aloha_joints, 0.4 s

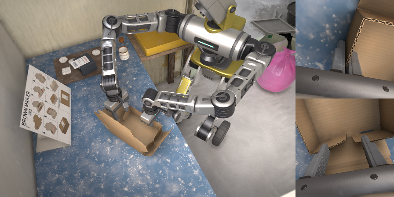R joints 102 39 -115 86 106 -68 -49, 507 -199 69, 2 12 -99, 100 -1 2, 58. L joints 84 0 -100 73 -94 78 -13, 442 -68 14, 2 -1 -100, 100 5 2, 3. Torso joints 255. Base. Camera 887 305 975, -46 -40 -79, -60 80 -5
[1.470, -0.008, -1.743, 1.282, -1.638, 1.369, -0.218, 0.03, 1.775, 0.689, -2.004, 1.493, 1.845, -1.195, -0.850, 0.53, 0.255, 0.000, 0.000, 0.000]

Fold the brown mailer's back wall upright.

[1.448, -0.012, -1.753, 1.259, -1.636, 1.362, -0.210, 0.17, 1.755, 0.680, -2.009, 1.479, 1.848, -1.191, -0.859, 0.53, 0.254, 0.000, 0.000, 0.000]
